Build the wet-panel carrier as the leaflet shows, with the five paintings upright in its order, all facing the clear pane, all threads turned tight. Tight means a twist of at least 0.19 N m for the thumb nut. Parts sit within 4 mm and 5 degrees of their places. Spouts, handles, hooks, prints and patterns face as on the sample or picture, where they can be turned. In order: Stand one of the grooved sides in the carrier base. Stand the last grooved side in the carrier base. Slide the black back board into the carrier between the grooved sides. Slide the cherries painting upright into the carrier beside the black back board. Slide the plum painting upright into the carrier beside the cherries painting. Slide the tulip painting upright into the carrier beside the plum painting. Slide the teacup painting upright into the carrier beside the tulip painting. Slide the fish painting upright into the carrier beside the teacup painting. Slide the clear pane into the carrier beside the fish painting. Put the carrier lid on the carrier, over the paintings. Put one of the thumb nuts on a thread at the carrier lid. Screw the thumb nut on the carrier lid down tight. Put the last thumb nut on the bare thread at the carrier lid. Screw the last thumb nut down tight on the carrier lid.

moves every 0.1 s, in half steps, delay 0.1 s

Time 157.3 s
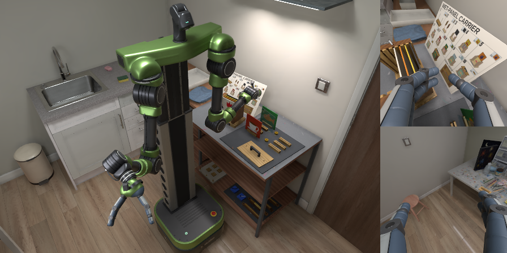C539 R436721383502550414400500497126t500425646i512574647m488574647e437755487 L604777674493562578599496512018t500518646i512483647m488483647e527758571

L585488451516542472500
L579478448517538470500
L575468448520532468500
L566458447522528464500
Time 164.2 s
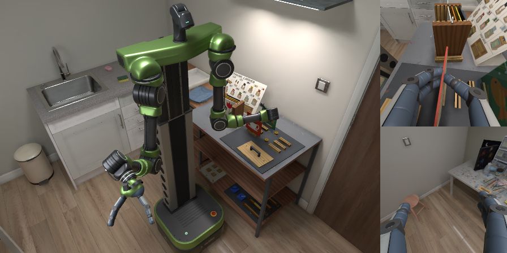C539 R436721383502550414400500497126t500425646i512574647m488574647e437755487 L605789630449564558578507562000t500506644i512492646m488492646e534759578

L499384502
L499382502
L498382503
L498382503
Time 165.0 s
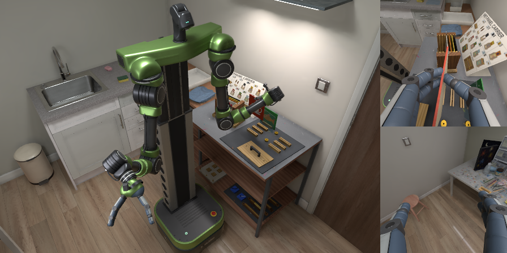C539 R437721383502550414400500497126t500425646i512574647m488574647e437755487 L604752631449564557578506562000t500506644i512492646m488492646e546758580

L464424581498490499500t500472482i500525486
L454454603497488498500
L446486617497486498500
L444510625497484498500
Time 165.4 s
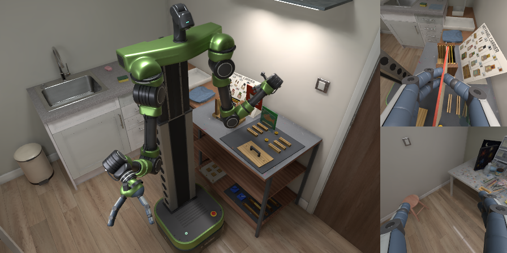C539 R437721383502550414400500497126t500425646i512574647m488574647e437755487 L599740643447566553575507566000t500506644i512492646m488492646e552757584

L444524625497486498500
L447528619497486498500
L453526604497488496500
L463522583499490497500
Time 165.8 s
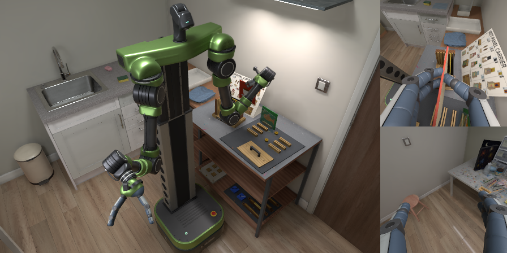C539 R436721383502550414400500497126t500425646i512574647m488574647e437755487 L590743663443568547569508572000t500506644i512492646m488492646e552757589

L474516554
L486508529
L493502512500500500500
hold
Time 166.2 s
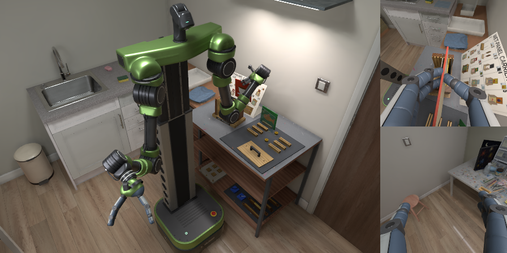C539 R436721384502550413400500497126t500425646i512574647m488574647e437755487 L586746671442568545566507575000t500506644i512492646m488492646e551756591

hold
hold
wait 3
B497497500
B487490500
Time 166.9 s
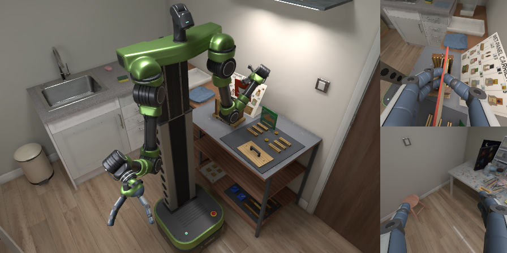C539 R437721383502550414400500497126t500425646i512574647m488574647e437755488 L586746672442568545566508574000t500506644i512492646m488492646e551756591

B473481501
B463474502
B460472502
B465474501
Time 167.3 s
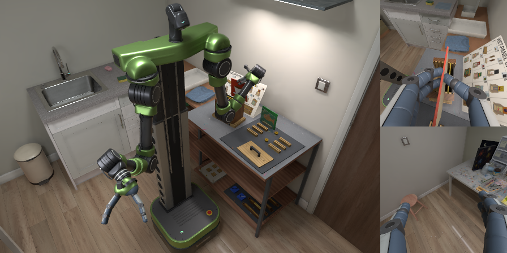C539 R424721388502550413400500497126t500425646i512574647m488574647e421755493 L573746676442568544566508575000t500506644i512492646m488492646e535756597

B475482501
B489492500
hold
Lt500473483i500526485m500525486
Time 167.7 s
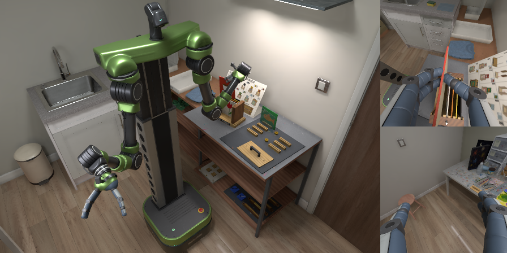C539 R410721392503550413400501497126t500425646i512574647m488574647e413755495 L559745680443569544566507575000t500506644i512492646m488492646e527756599

hold
hold
hold
hold
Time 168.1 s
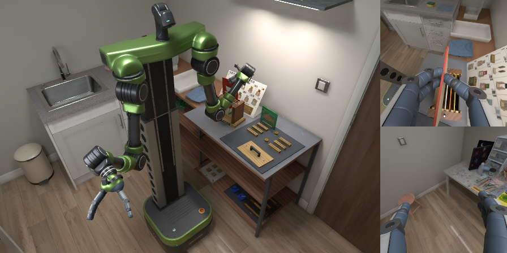C539 R415721390502550414400499497126t500425646i512574647m488574647e414755495 L564746679442568544566508575000t500506644i512492646m488492646e528756599

hold
hold
hold
hold
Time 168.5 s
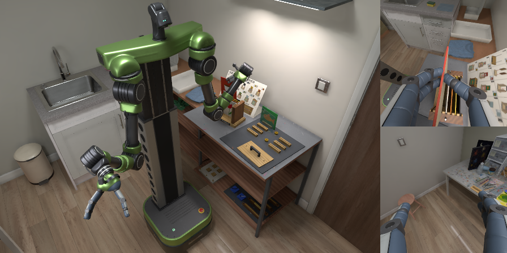C539 R413721391503550414400500497126t500425646i512574647m488574647e413755495 L562746680442568544566508575000t500506644i512492646m488492646e527756599

hold
hold
L495508504499498502500
L495516504496498503500
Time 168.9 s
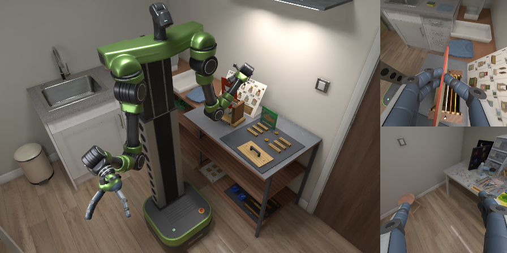C539 R414721391503550414400500497126t500425646i512574647m488574647e414755495 L562746680442568544566508575000t500506644i512492646m488492646e527756599

L497524505
L498526503
hold
L499510502
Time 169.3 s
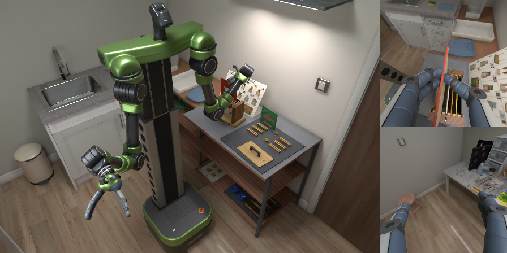C539 R414721391503550414400500497126t500425646i512574647m488574647e414755495 L562749680441568543565510575000t500506644i512492646m488492646e527757599

hold
hold
hold
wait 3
L499508502500498500500
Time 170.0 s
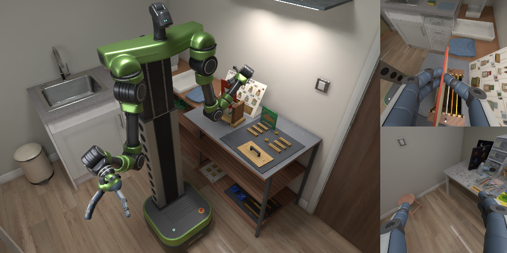C539 R414721391503550414400500497126t500425646i512574647m488574647e414755495 L562750680441568543565510575000t500506644i512492646m488492646e526757598

L500516500
L500522500
L499520502
L496516503
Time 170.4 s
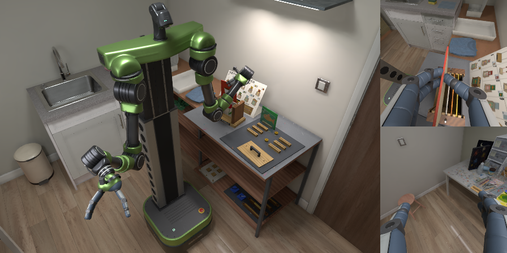C539 R414721391503550414400500497126t500425646i512574647m488574647e414755495 L562753680440568542565510576000t500506644i512492646m488492646e525757597

L494514506
L494514506t500474484i500526484
L495516504
L496516503
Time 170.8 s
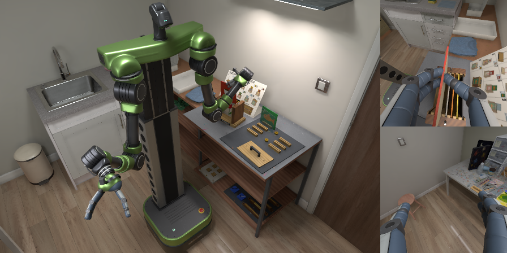C539 R414721391503550414400500497126t500425646i512574647m488574647e414755495 L561755681440568542564510576000t500506644i512492646m488492646e524757597

L497516501
L499512502
hold
hold
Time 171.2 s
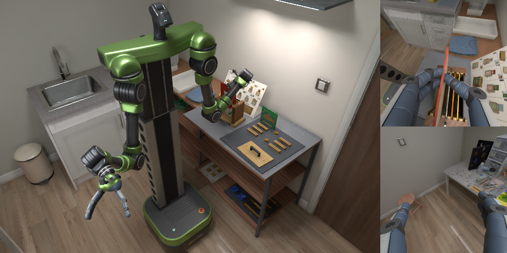C539 R414721391503550414400500497126t500425646i512574647m488574647e414755495 L561758681440568542565510576000t500506644i512492646m488492646e523757596

hold
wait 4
L501510498503500504500
L503522495504500505500
L507536492508500507500
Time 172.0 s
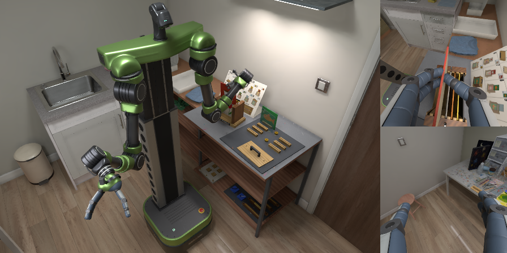C539 R414721391503550414400500497126t500425646i512574647m488574647e414755495 L562759680439567543564510576000t500506644i512492646m488492646e523758596

L507544492508500507500
L506560494506500506500
L504572497
L501584498
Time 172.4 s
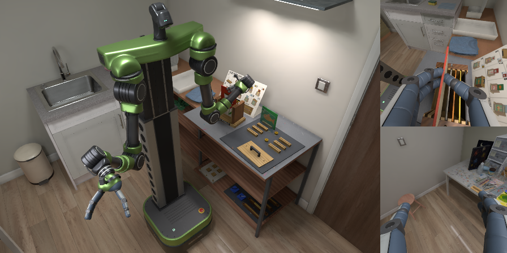C539 R414721391503550414400500497126t500425646i512574647m488574647e414755495 L563766679437564545564509576000t500506644i512492646m488492646e521758594

L498588499
L497584501
L497576501
L499562502
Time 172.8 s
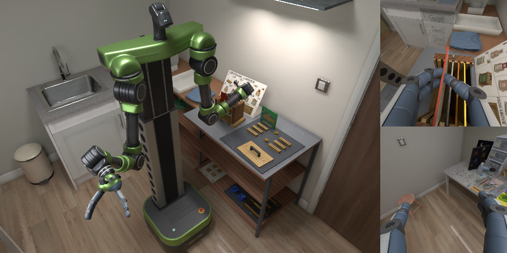C539 R414721391503550414400500497126t500425646i512574647m488574647e414755495 L563780679437563545564509576000t500506644i512492646m488492646e518758591

L499548502
L499530502
Lt500474485m500525485
hold
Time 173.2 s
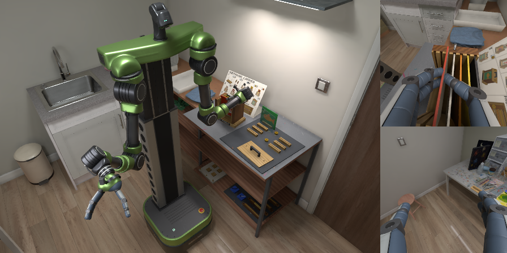C539 R414721391503550414400500497126t500425646i512574647m488574647e414755495 L563787679437563545564509576000t500506644i512492646m488492646e517759590

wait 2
Lt500486493i500514493m500513493
Lt500499500i500501500m500501500
Lt500501500i500499500m500499500
Lt500503500i500498500m500498500
Lt500503499i500497499m500497499
Lt500506500i500495500m500495500
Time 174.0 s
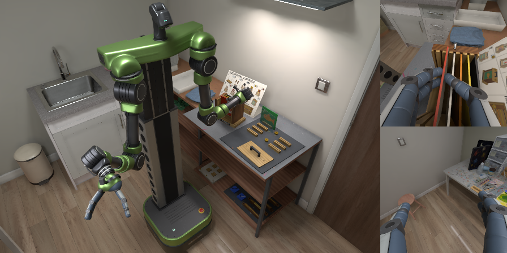C539 R414721391503550414400500497126t500425646i512574647m488574647e414755495 L563787679437563545564509576003t500510645i512490647m488490646e517759590

Lt500506500m500495500
Lm500497501
Lt500503501
Lt500503501
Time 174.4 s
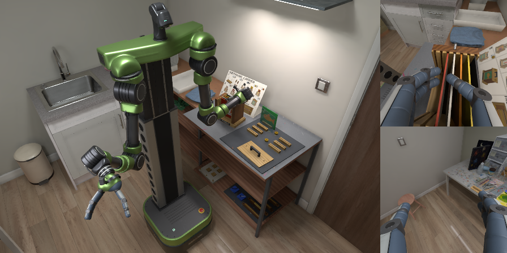C539 R413721391503550414400500497126t500425646i512574647m488574647e414755495 L563787679437563545564509576012t500514645i512485647m488485647e517759590

L499498502t500503501
L499492502
L499486502t500503501
L499482502
L499484502t500499500
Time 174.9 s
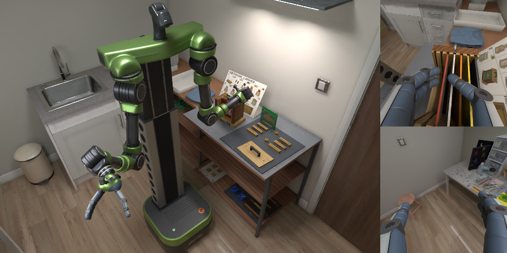C539 R413721391503550414400500497126t500425646i512574647m488574647e414755495 L563786679437563545564509576015t500517645i512485647m488485647e517759590

Lt500499500
hold
hold
hold
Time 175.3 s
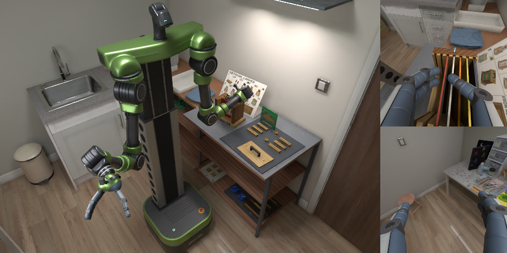C539 R413721391503550414400500497126t500425646i512574647m488574647e414755495 L563784679437563545564509576014t500516646i512485647m488485647e517759591

L499482502t500499500
L502464501
L511446497
L526442490498502499500
L556456478497504498500
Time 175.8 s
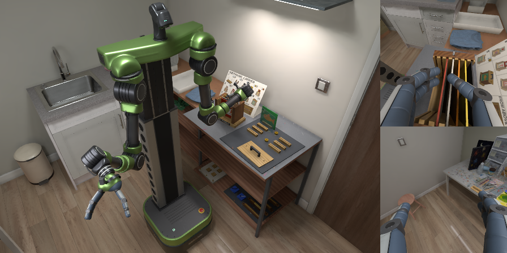C539 R413721391503550414400500497126t500425646i512574647m488574647e414755495 L564779679437563545564509576013t500515646i512485647m488485647e519758592

L584476464493506496500
L609494456492508493500
L622502449490508492500
L630506447490508492500
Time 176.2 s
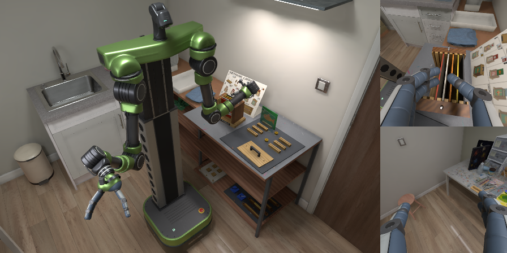C539 R413721391503550414400500497126t500425646i512574647m488574647e414755495 L575775674440566546567509574013t500515646i512485647m488485647e524758594

L631506445490508490500
L631506445490510490500
L631506445490510490500
L631506445489510491500
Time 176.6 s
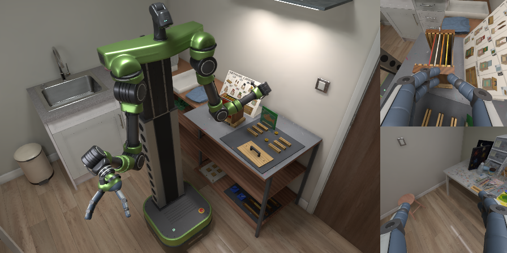C539 R414721391503550414400500497126t500425646i512574647m488574647e414755495 L599776664446571545571510570013t500515646i512485647m488485647e540754597

L631508445489510491500
L631506445490510490500
L631506445490508490500
L629506446490508490500
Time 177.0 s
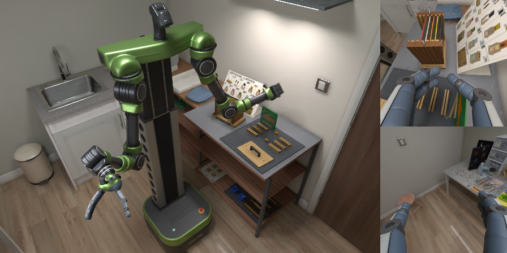C539 R414721391503550414400500497126t500425646i512574647m488574647e414755495 L620777655451576543575511565013t500515646i512485647m488485647e554748597

L622508449491508491500
L604520457493508492500
L579534466492506493500
L547546481
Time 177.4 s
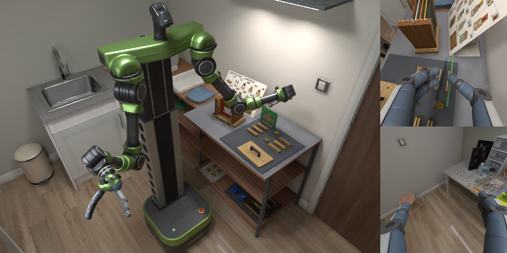C539 R414721391503550414400500497126t500425646i512574647m488574647e413755495 L640780646456580542578510562013t500515646i512485647m488485647e567740596

L522548489
L506534497499502497500
hold
L497506501
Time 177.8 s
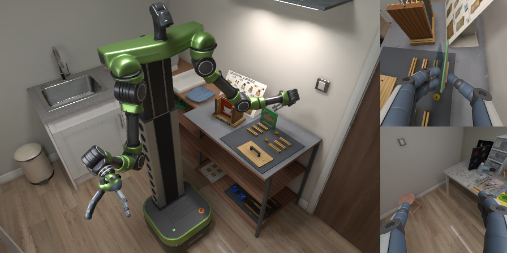C539 R414721391503550413400500497126t500425646i512574647m488574647e413755495 L644787644458581541579511561013t500515646i512485647m488485647e569738596

hold
hold
L497498501
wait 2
L497496501
hold
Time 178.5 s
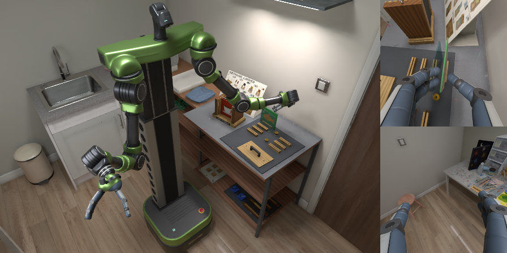C539 R414721391503550414400500497126t500425646i512574647m488574647e413755495 L644787644458581541579510560013t500515646i512485647m488485647e569738596

hold
hold
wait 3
L496510500
L496522500
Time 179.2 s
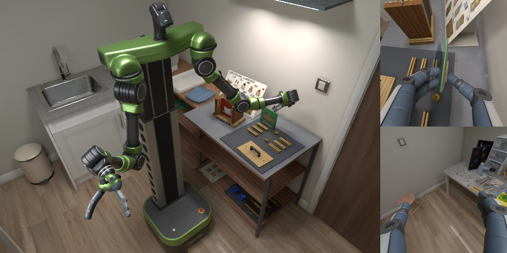C539 R414721391503550414400500497126t500425646i512574647m488574647e413755495 L644787644458581541579510560013t500515646i512485647m488485647e568738596

L496530500
L498530499
L498528499
L497522501497500501500
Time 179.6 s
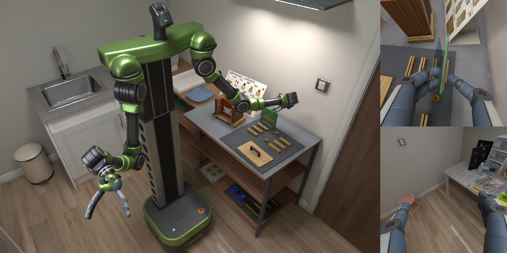C539 R414721391503550414400500497126t500425646i512574647m488574647e413755495 L644792644458581541579510560013t500515646i512485647m488485647e569738596

L499518502
L501512503
L501510503
L501510503
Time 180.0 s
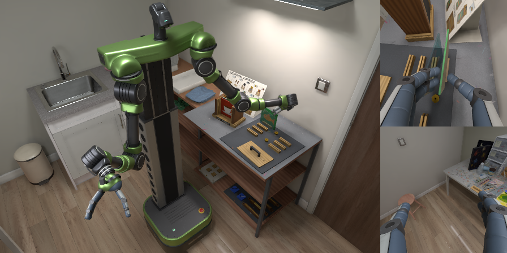C539 R414721391503550413400500497126t500425646i512574647m488574647e413755495 L644795644458581540579511560013t500515646i512485647m488485647e570737596

L499510502499500502500
L499510502
hold
hold
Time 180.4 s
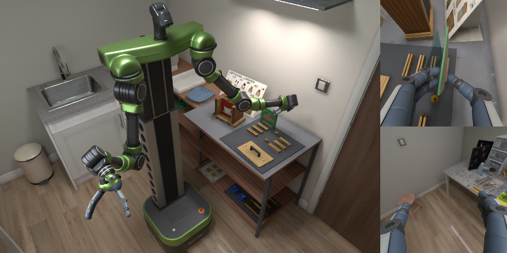C539 R414721391503550414400500497126t500425646i512574647m488574647e413755495 L645797644457581540579512560013t500515646i512485647m488485647e571736597

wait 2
Lt500495500i500505500m500505500
hold
Lt500495500i500505500m500506500
Lt500495500i500505500m500506500
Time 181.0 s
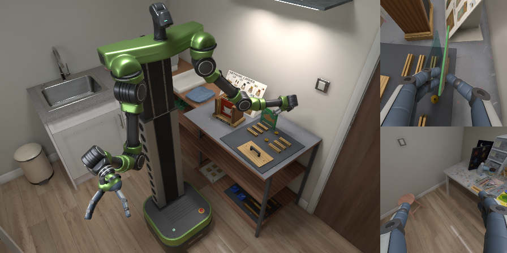C539 R414721391503550414400500497126t500425646i512574647m488574647e413755495 L645797645457581540579512560006t500511646i512489647m488489647e571736597

Lt500495500i500501500m500506500
Lt500497498i500503498m500503498
L499490502t500486492i500512494m500512493
L499474502t500476484i500521489m500521488
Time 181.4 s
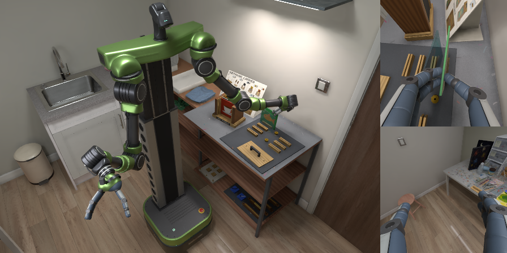C539 R414721391503550414400500497126t500425646i512574647m488574647e413755495 L645797644457581540579512560000t500508645i512491646m488491647e571737597

L499446502t500471480i500524487m500525486
L498418499t500473482
L496400500
L497388501
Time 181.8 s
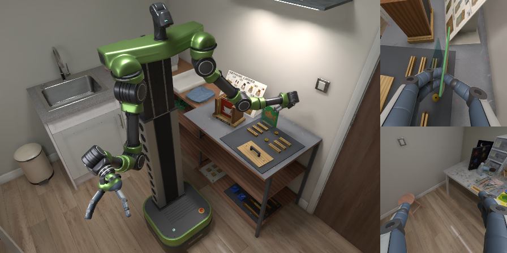C539 R414721391503550413400500497126t500425646i512574647m488574647e413755495 L645789645457581540579512560000t500506643i512492646m488492646e570737597

L497382501i500524487
L497380501
L495380502
L492382502500498500500
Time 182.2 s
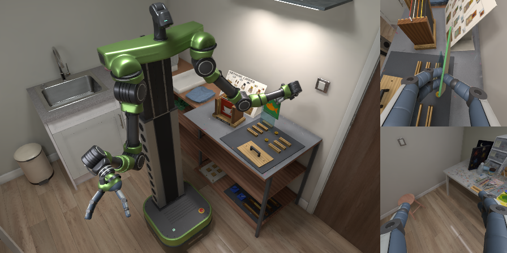C539 R414721391503550413400500497126t500425646i512574647m488574647e414755495 L645768645458581540579512560000t500506643i512492646m488492646e571736597

L484382505
L473382508
L454388513500496500500
L434398520
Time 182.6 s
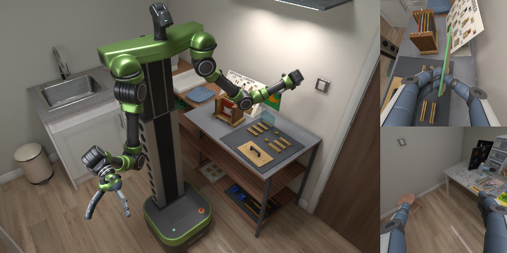C539 R414721391503550414400500497126t500425646i512574647m488574647e414755495 L642749645458581540579512561000t500506643i512492646m488492646e573734598

L411414528500494500500
L392436534498492499500
L379458536499490497500
L371480538499490497500
